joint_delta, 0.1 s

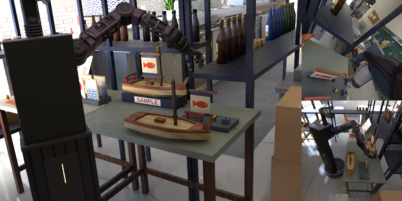R joints 147 54 77 87 -77 -37 -87, 13 -724 282, -8 -9 -99, 11 -99 8, 39, tips 13 14 104, 20 65 105, 5 65 105, -8 34 55, -18 33 50. Torso joints 703. Base. Camera -1334 80 629, 88 -36 -30, -40 -91 -8

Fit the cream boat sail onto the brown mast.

R493526492437449461475501t500499501l500500500 B500500500
